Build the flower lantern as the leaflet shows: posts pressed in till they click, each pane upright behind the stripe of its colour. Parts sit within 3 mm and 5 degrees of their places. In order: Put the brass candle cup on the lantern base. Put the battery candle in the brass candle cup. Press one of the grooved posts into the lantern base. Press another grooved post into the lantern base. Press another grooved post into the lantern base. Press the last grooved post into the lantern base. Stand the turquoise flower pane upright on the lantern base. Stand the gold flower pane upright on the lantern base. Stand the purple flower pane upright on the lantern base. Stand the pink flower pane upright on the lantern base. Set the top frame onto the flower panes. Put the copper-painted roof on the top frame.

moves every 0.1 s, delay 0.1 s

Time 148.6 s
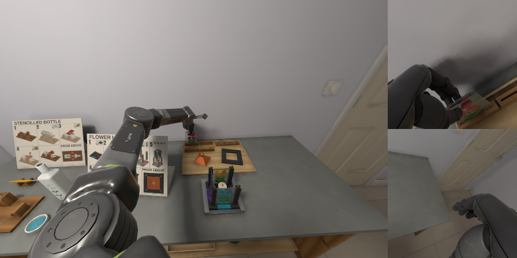C533 R596528279500600500569500572096t515488623i521606624m504606625r487607622l472604602e617526209 L493629436500600500504500400003t515462625i524445625m506444625r490459566l478461559e451558349 E544531

Lt499500500i499502500m500505500
Lt500495498i499502499m500501499
Lt501489496i499504498m500502498r500500498l501500499
L500499499t502484494i499505497m499503497r500500497l501500497
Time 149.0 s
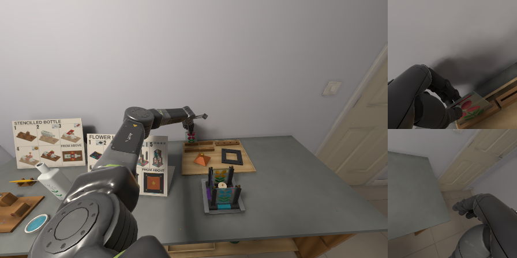C533 R596528279500600500569500572096t515488623i521606624m504606625r487607622l472604602e617526209 L493629436500600500504500400000t515461625i524446626m507446625r490459566l478461559e451558349 E544531

Li498506497m499505497
Lr500500497
L500497499t501487496r500500497l500500498
Li499507498l501500498
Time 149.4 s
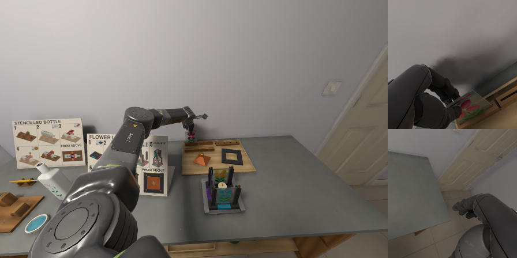C533 R596528279500600500569500572096t515488623i521606624m504606625r487607622l472604602e617526209 L493630436500600500504500400000t515460624i523446625m506446625r490460563l479460556e451558349 E544531

L500492499r500500497l500499498
L500484499l500499498
L501474498500501500500
L501468495500503500500r500499497l500499498e493485499
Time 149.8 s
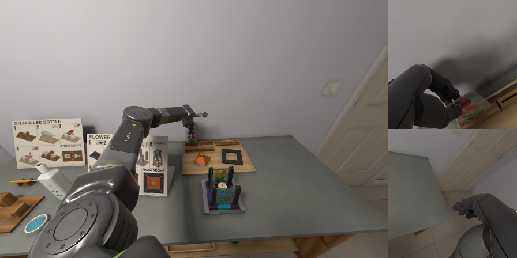C533 R596528279500600500569500572096t515488623i521606624m504606625r487607622l472604602e617526209 L493627436500600500504500400000t515459624i524446626m506446625r490460559l479460554e450557349 E544531

L506467486500507500500
L514468471500514500500
L520471458500519500500
L524472450500523500500r499499499l500499499
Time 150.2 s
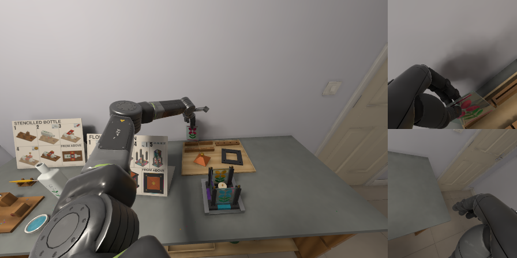C533 R596528279500600500569500572096t515488623i521606624m504606625r487607622l472604602e617526209 L497613429500600500490500401000t515459624i524446626m506446625r490459557l478459552e443551347 E544531

L527473446500525500500
L528474444499525500500e479496491
L529475443499525500500e484493492
L529476443499525500500
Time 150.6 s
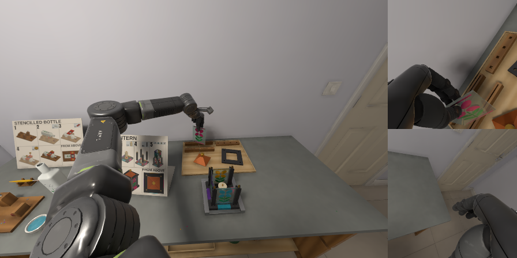C533 R596528279500600500569500572096t515488623i521606624m504606625r487607622l472604602e617526209 L507604410500600501461501408000t515459625i524446626m506446625r490458556l478458551e432549343 E544531

L528476443499525500500
L527476444499525500500
L528477444499525500500
L528478444499524500500
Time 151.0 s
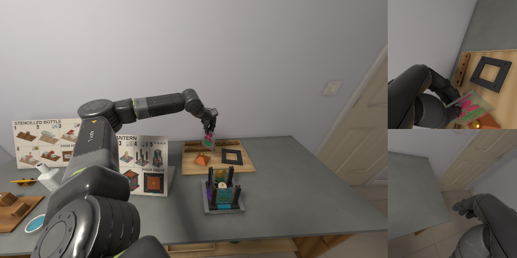C532 R596528279500600500569500572096t515488623i521606624m504606625r487607622l472604602e617526209 L520594385500600501428501431000t515459625i524446626m506446625r490458556l478458551e428548341 E544531

L528480445499524500500e508490502
L528481447499523500500e511488503
L527483447500523500500e514489504
L526486447500522500500e518490505
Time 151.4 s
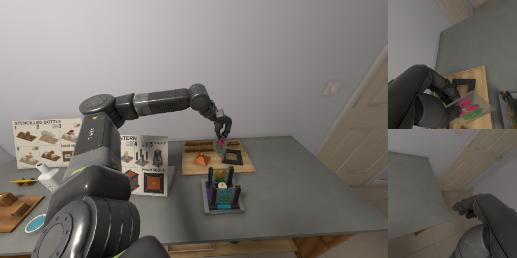C532 R596528279500600500569500572096t515488623i521606624m504606625r487607622l472604602e617526210 L531586363500600500409500458000t515459625i524446626m506446625r490458556l478458551e431544342 E544531

L525490450499521500500e519490505
L524497452499520500500e520490505
L519505462499517500500
L511513477499513500500
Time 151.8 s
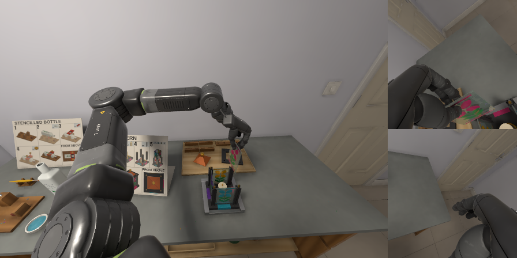C532 R596528279500600500569500572096t515488623i521606624m504606625r487607622l472604602e617526210 L541583343500600501401500487000t515459624i524446626m506446625r490458556l478458551e438540344 E544531

L504514490499508499500
L501507496
hold
L500498499500500500500
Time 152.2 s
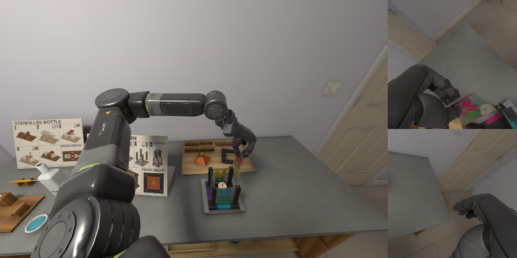C533 R596528279500600500569500572096t515488623i521606624m504606625r487607622l472604602e617526209 L543588339500600500400500497000t515459624i524446626m506446625r490458556l478458551e441541345 E544531

hold
L500499499
L499501499500499499500
L499503500499498498500
L498504500499497497500
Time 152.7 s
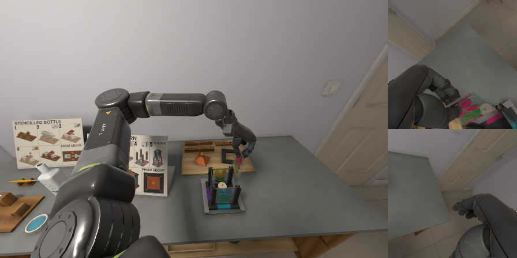C532 R596528279500600500569500572096t515488623i521606624m504606625r487607622l472604602e617526210 L543588339500600500400500497000t515459624i524446626m506446625r490458556l478458551e441541345 E544531

L498504500499497498500
L499504499
L500504498
L500504499
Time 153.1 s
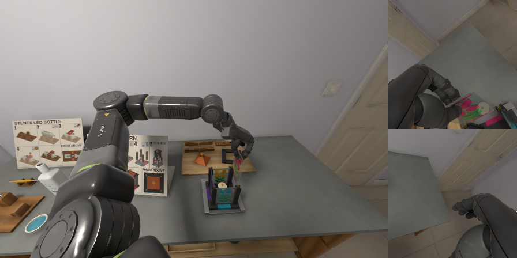C532 R596528279500600500569500572096t515488623i521606624m504606625r487607622l472604602e617526210 L543590339503600498400503493000t515459625i524446626m506446625r490458556l478458551e439543345 E544531

L500504499
L500504499500500499500
L500503498
L500503499
